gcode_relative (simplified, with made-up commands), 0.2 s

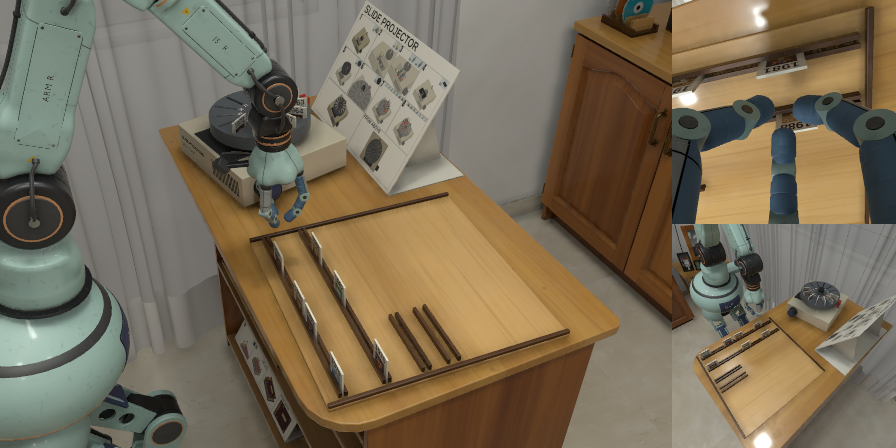R 353 -8 134, 1 0 -100, 72 69 1, 16, tips 0 -16 147, 14 8 146, -14 8 147. Base. Camera 9 -994 918, 33 72 -61, 91 -42 0

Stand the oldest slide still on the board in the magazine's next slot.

G91 G1 X-4.9 Y-45.5 Z-10.9 A-0.2 B0.2 C4.7 S16.5
